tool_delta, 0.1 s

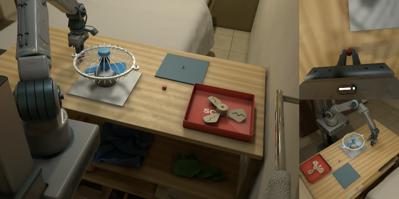R -296 787 1283, 0 100 1, -29 1 -96, 17. Base. Camera 816, 3 63 78, 100 -4 0

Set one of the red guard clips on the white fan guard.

R506518458500500500483 B500500500
